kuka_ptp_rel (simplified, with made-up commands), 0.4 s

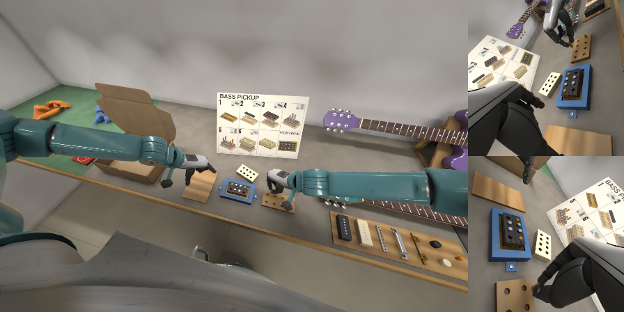R joints 83 28 -119 103 33 -35 63, 436 -45 897, 0 0 -100, 70 72 0, 0, tips 15 37 124, 16 56 125, 6 44 66. L joints 86 67 -119 119 48 -27 30, 393 233 934, 1 0 -100, -71 70 0, 68, tips 15 10 124, 15 -103 125, 6 -43 74. Torso joints 403. Base. Head 16 50. Camera 113 21 1455, 62 18 -77, 27 -96 0

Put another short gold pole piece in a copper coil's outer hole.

R: PTP_REL {A1 -3.25, A2 -15.47, A3 3.78, A4 -8.01, A5 1.67, A6 -7.14, A7 3.67}
R: SET_middle({middle_x 0.0, middle_y 0.1, middle_z -1.4})
L: PTP_REL {A1 -0.11, A2 -0.04, A3 0.00, A4 -0.09, A5 -0.10, A6 0.08, A7 0.05}
L: GRIP(68.2)
